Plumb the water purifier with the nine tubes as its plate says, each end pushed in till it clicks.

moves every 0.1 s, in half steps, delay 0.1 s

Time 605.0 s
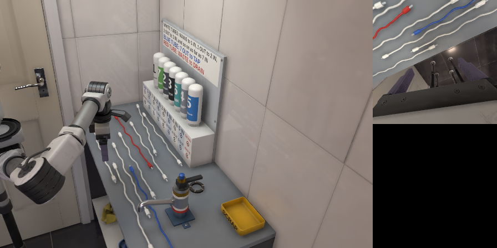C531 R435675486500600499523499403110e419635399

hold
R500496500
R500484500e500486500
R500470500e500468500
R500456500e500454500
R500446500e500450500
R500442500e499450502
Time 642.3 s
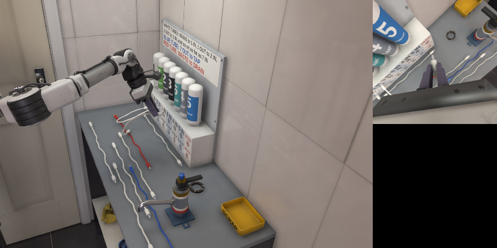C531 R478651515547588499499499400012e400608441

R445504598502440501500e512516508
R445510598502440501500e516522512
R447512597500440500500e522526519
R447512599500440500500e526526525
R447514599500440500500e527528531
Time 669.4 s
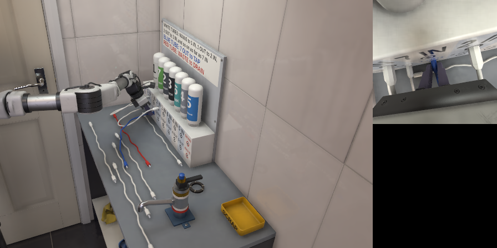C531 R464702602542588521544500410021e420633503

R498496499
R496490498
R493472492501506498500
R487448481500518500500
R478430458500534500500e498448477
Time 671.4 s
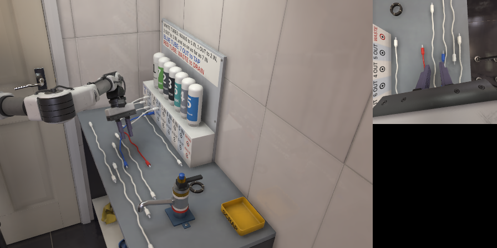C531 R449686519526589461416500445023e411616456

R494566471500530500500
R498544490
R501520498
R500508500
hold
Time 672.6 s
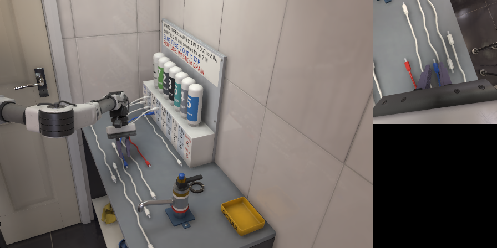C531 R448703510517589457407500464018e412626453

R504532497500496500500e503510504
R501530498e503510504
R500524500
R500514500
R500506500
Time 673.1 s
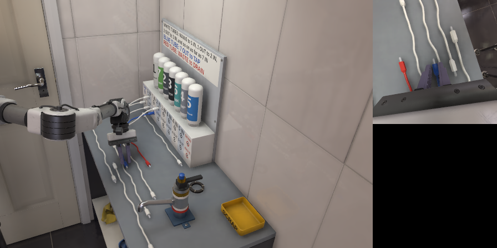C531 R448709510517589457407500462018e412629453

hold
R504500502
R509500504
R514500504
R515500505
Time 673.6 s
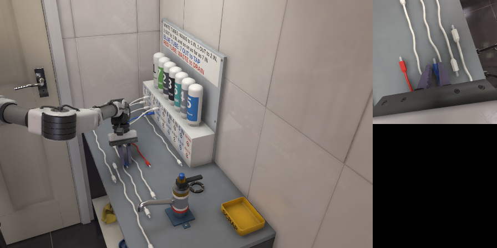C531 R449709510517589457407500463018e413629454

R514500507
R513500506
R505502503
R500506500
R496512503
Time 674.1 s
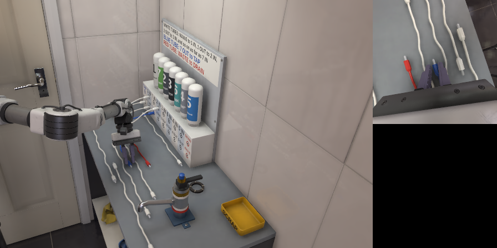C531 R452710511517589457407500462018e413630455

R497512507
R497508507
hold
hold
R500502500500500500483
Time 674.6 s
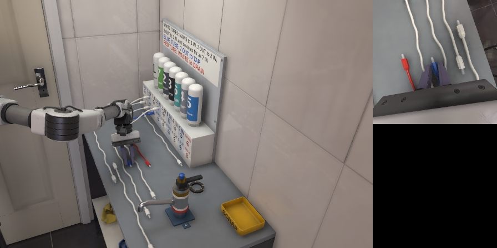C531 R451711512518588457407500462018e414631456

hold
hold
hold
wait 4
R500496500
R501484503500498500500
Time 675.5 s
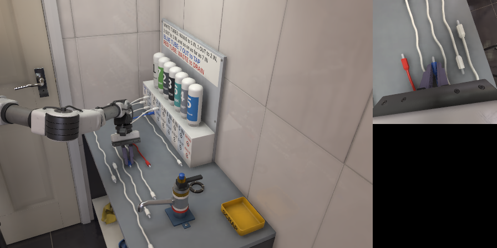C531 R451711512518588457407500462012e414631456

R502456505500490500500e496468498
R501430512500480500500e493450497
R498406528500468500500e491438500
R497394549500460500500e494442508
R496396573500456500500e501446527
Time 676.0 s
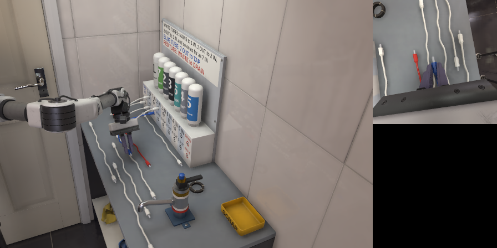C531 R451693518526589461417500444012e412619456

R494412592500454500500e507454545
R492432609499452502500e514468560
R492448620502452501500e516478569
R491462626502454501500e517486577
R490474628502454501500e517496581
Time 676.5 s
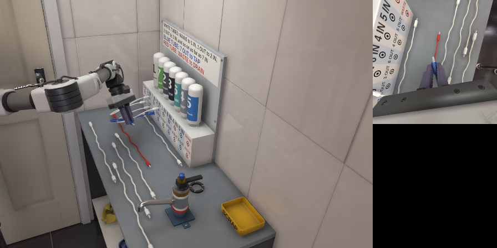C531 R449677542538589473443500418012e415612467

R489484630500454500500e516502583
R489492630500454500500e513510584
R488498632500452500500e508508586
R488500632502452501500e504512584
R490504633503454499500e501514587
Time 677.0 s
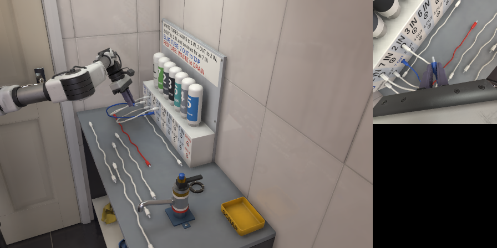C531 R446674575544589490480499402012e418613489

R491506631503454499500e498520583
R491510631502454501500e495524586
R493514632502452501500e491528584
R496522631500452500500e486530586
R497532623501454498500e483534583
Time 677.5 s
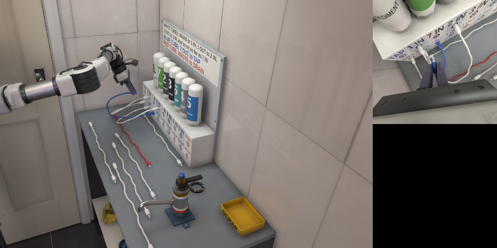C531 R444676608544589509521499402012e417617511

R503542601501462498500
R507546574502472501500
R509538542502484501500
R508524517
R504512502
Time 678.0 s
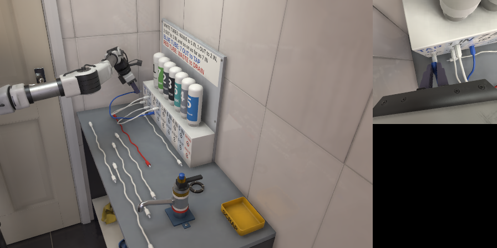C531 R445685628540589520545499411012e413626527

hold
hold
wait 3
R505500503
R511500505
R514500509
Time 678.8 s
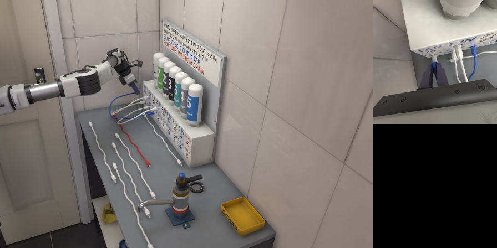C531 R445686628540589520545500411012e413628527

R515500510
R520500509
R522502510
R523500511502500496500
R527500513
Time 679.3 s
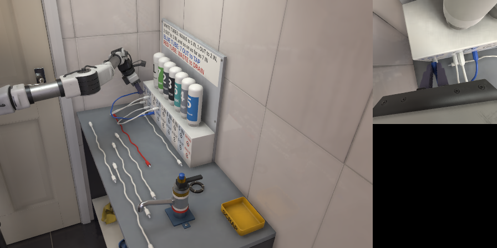C531 R450686631540590519545500411012e412629531

R529500514503500495500e493498510
R531500515
hold
hold
R517500506
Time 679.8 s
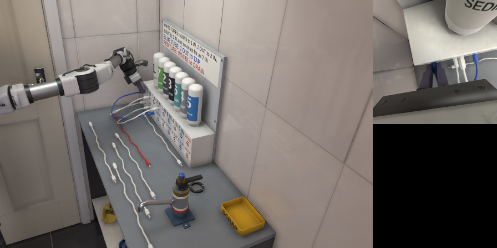C531 R451686631540590518544499410012e410629533

R508500502504500495500
R501500498504500497500
R494500495
hold
R494498495
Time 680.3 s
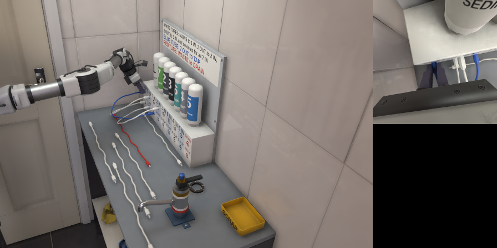C531 R451687631541589520545500411012e412629530

R494498495499500502500
hold
hold
R494498495499500502511
hold
hold
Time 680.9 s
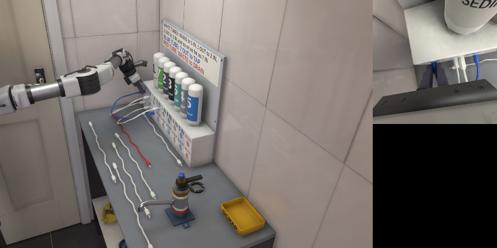C531 R451687631541589521545500411012e412629530

hold
R498500499
R496496498
R492486494
R485468475
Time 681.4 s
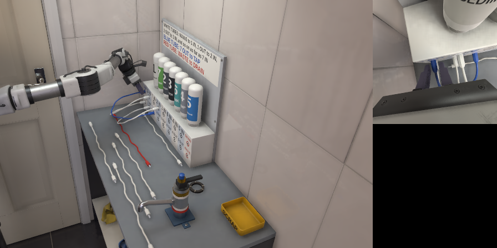C531 R450686631540589521545500411023e412629529

R478456452502502496500e518460444
R479454419503500495500e526452408
R481462391503500493500e528458385
R487474372503500493500e524468365
R492486368503500493500e514472363
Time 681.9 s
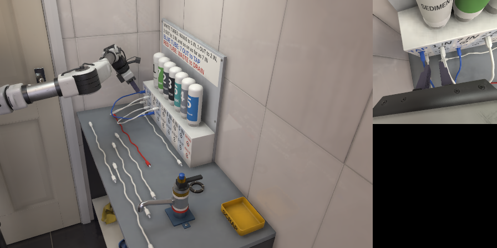C531 R445677616544587522545500411023e417620512

R499494367503500493500e504480365
R505498367503500493500e495486365
R520500370503500493500e486492367
R534500372503500493500e477496367
R553500379504502491500e471502380
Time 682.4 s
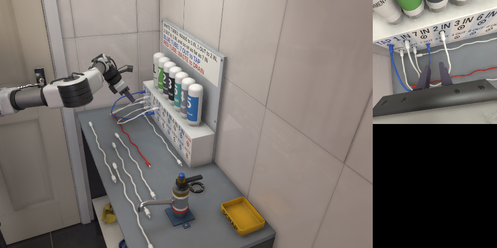C531 R446675579550583525545500411023e416615471

R567500388504502491500e466506389
R580502396503500493500e467514407
R593500407502500492500e470516424
R603500418503500493500e475518441
R606506426504500491500e480518457
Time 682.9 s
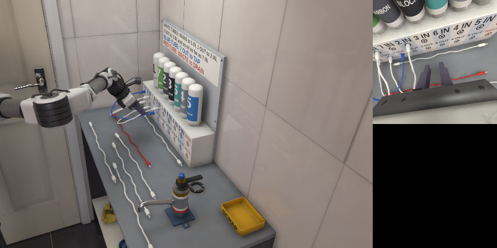C531 R466675553556578528545500411023e409618449

R609516430504500491500
R607530433504500491500
R599554441504500491500e500548487
R587578448503502493500
R562600463503502495500
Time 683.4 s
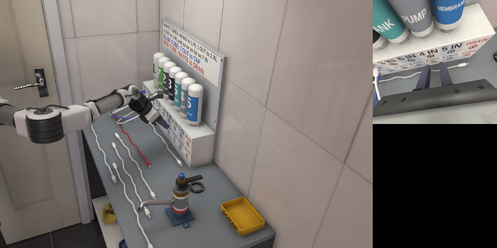C531 R492683537561573531545500411023e407628444

R538616476502500496500
R518612491e505568509
R510592498e507548514
R504558502e504532511
R500532500
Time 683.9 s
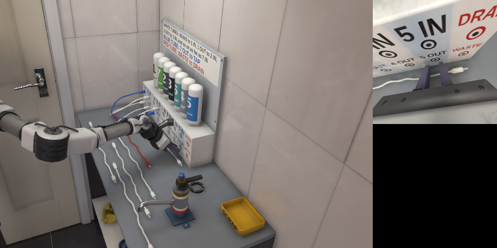C531 R500706532562571532545500411023e408642445

R500510500
hold
R496500498
R489500495
R478500490
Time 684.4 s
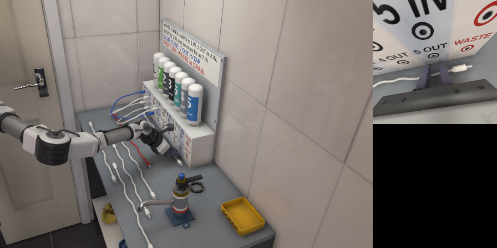C531 R499711532563571532545500411023e408645445

R469500485
R467500482
R467500482
R475500488
R483500494e491496487
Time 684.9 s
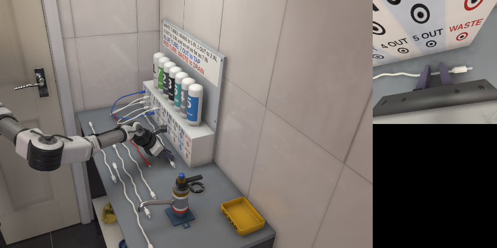C531 R492710528563571532545500411023e403646438

R491500496e496494494
Re499494497
R500500500
hold
hold
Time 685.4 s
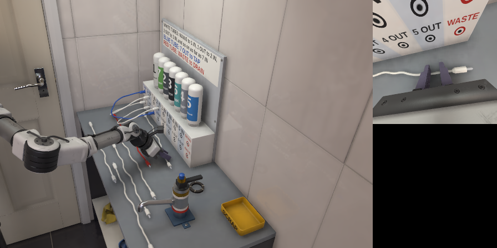C531 R490711527562571531545500411023e403645438

hold
R500492500
R500482500500504500500
R501466498499518502500
R499454497497534505500
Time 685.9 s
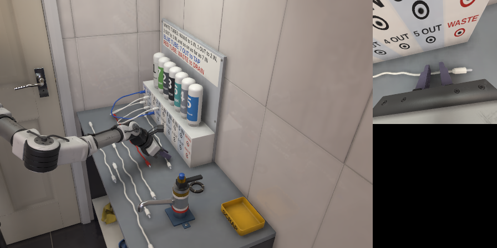C531 R490708527563572530543500410023e403644438

R496446494498548510500e526472534
R494446490497556512500e529464541
R489448486498560513500e529464542
R484452482499560511500
R478460472501560512500
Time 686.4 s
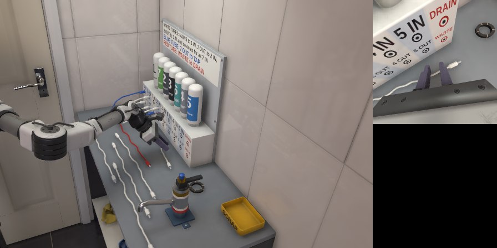C531 R489696525564577504505500400023e408638445

R472474465501560512500
R475488455503560512500e512494521
R486498456504560511500e513498524
R510502465504560511500e521502541
R534506481506560510500e529512565
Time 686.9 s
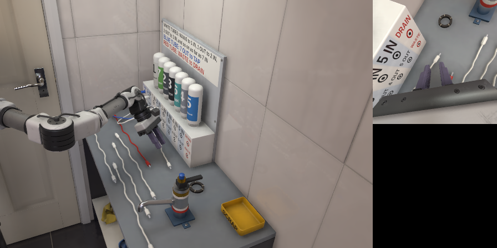C531 R484690516550583475454501411023e412635451

R547510494506560510500e532514582
R545522499507560508500e529516584
R532534502506552505500
R521542501505544503500
R511534501504526502500
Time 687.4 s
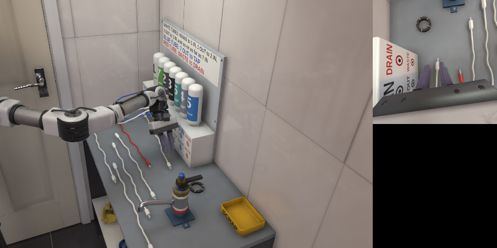C531 R494695514525588459414500448023e419641472

R504524500
R503510499
hold
hold
hold
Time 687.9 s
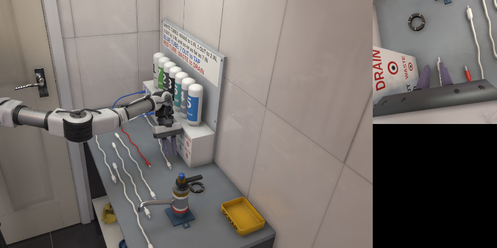C531 R495699514521588458411500455023e419643474

hold
R497506501500504500500
R494514499500510500500
R490526498500514500500
R488534497500518500500
R490538498500514500500
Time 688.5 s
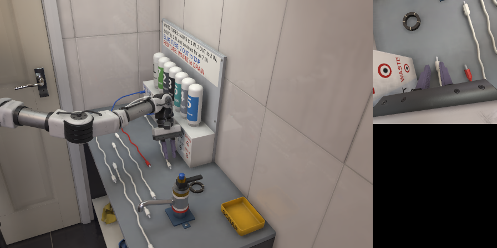C531 R493704514517588457407500463023e419645475

R494536499500508500500
R498530499
R499524502
R500516500e499502502
R500510500
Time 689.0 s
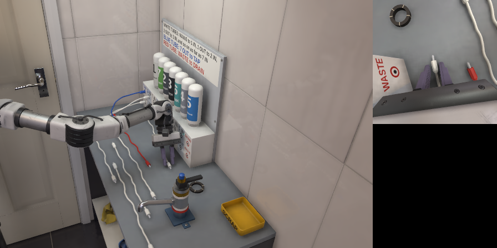C531 R492711514516588456406500467023e419649476

hold
hold
R500504500500500500478
hold
hold
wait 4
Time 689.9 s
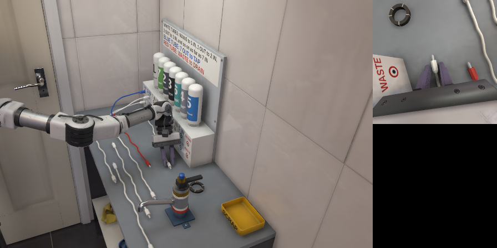C531 R492711513516588456406500467019e419649476

hold
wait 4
R503498499
R503486495
R506462483
R512436466
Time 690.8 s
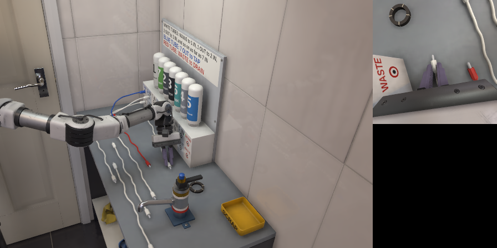C531 R492710513516588456406500467012e419649476

R521420441500492500500e497454459
R528416422500482500500e489450439
R532422413500466500500
R531430415500450500500
R530436417500442500500
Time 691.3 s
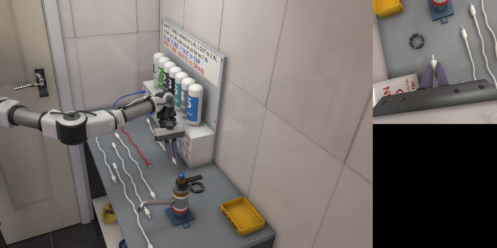C531 R498690496523588459413500451012e415637459

R524434421500440500500e460464412
R505428443500442500500e456456420
R482426474500444500500
R456436519500444500500
R438450550500442500500
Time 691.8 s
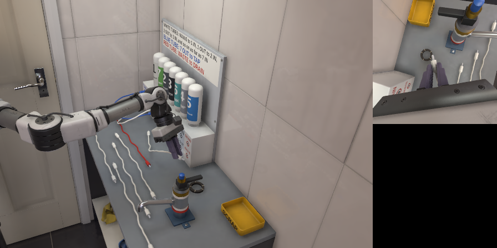C531 R499673483540588475447500415012e405628440

R430466573500440500500e467488458
R431474580502442501500e473492467
R431482585502442501500e482498478
R432486587500440500500e487504485
R431490589500440500500e492508489
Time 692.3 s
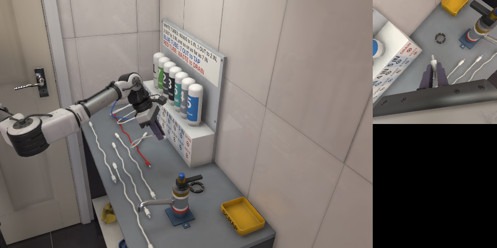C531 R482665501547588498496500400012e398627432

R432490587500440500500e499512497
R432492587501440503500e505512504
R433492590501440503500e506510505
R433494590500442500500e512512512
R433494590501442498500e515510516
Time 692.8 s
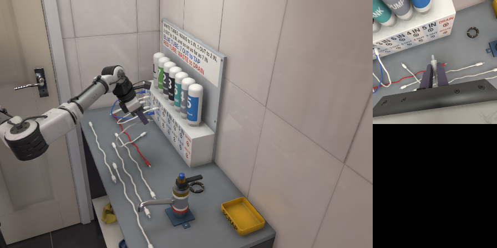C531 R466663521542588520543500410012e399629432

R433496590500440500500
R435496591500440500500
R436496589500440500500
R436496589500440500500
R437496592500440500500
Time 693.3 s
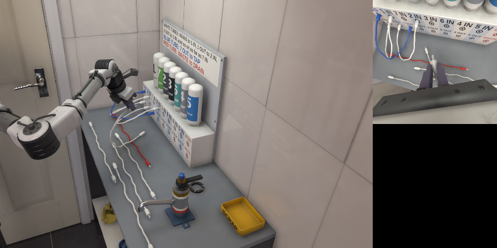C531 R448662546525588540585499447012e406633441

R438496593502442501500e535502561
R442498594502442501500
R445498593500442500500
R448502595500450500500
R457500595500468500500
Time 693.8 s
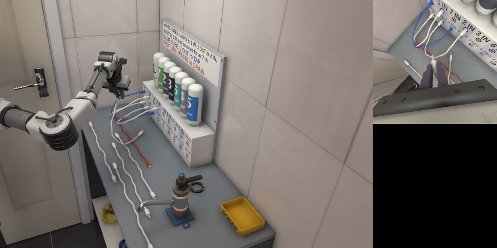C531 R433661569502588547600500496012e415635459

R472502593500504500500e523476573
R488504585500538500500e517458568
R519508573500556500500e512460563
R547512560503560499500e509470560
R569524542500560500500e506482547
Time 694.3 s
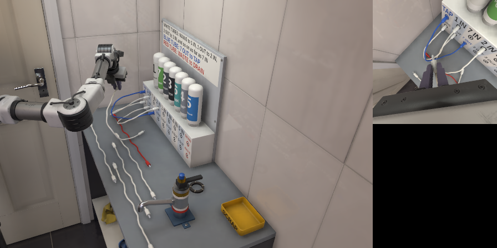C531 R430662591510589545598500478012e420628477

R577530525500562500500e504488542
R578540517500562500500e504496539
R575548515501560498500e504502544
R566560516501560498500e504510553
R557566511498558499500e502514552
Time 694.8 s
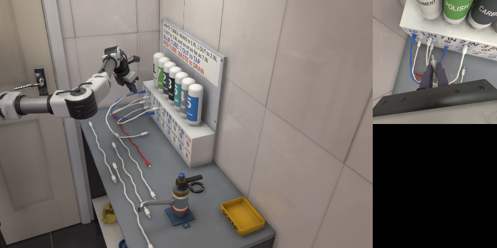C531 R449672597532588535574500432012e421628489

R545566508498552499500
R537560506500542500500
R522546504500526500500
R513530502500512500500
R506512501
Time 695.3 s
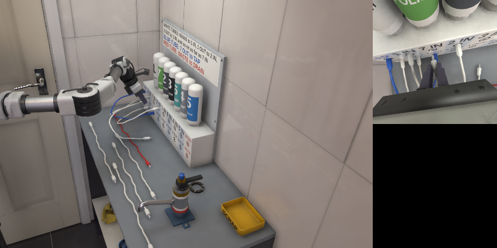C531 R458685599542588521546500411012e421632497

R502504501
hold
hold
hold
hold
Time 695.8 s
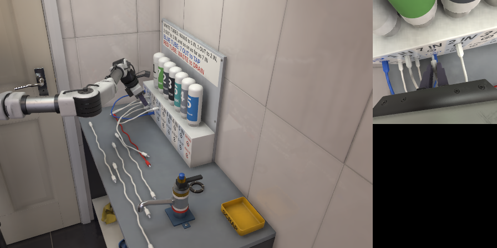C531 R458687600542588521544500410012e421633498

R504498502
R509498504
R514500507
R516502508
R520500509
